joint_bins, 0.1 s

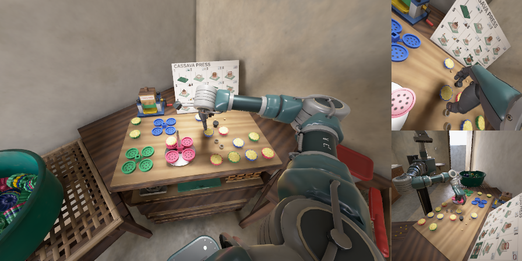R joints 84 67 -85 117 -130 90 -104, 518 -305 120, -8 -12 -99, 87 -49 -1, 63, tips 15 8 125, 24 86 126, 7 85 125, -10 40 66, -21 39 60. Torso joints 681. Base. Head -28 46. Camera 124 -43 553, 61 -32 -72, -47 -88 0

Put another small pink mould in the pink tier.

124 139 128 127 126 120 125 167 128 128 128 128 128 128 128 128 128 128 128 128 128 128 128 128 128 128 128 128 128
